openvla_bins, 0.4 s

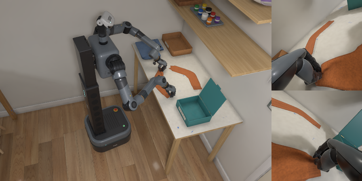R 302 33 1954, -2 67 74, 100 -4 6, 0, tips 15 45 120, 24 57 124, 6 54 124, -13 51 121. L 259 -197 2159, -3 68 73, -100 4 -8, 0, tips 17 -30 123, 23 -46 123, 6 -48 124, -13 -47 121. Base. Camera 1482, 2 -67 -74

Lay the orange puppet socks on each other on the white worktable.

137 105 110 128 119 119 0 128 129 128 128 127 128 128 126 127 128 127 128 131 114 114 129 119 119 0 131 109 117 127 140 121 128 136 125 128 128 128 128 128 128
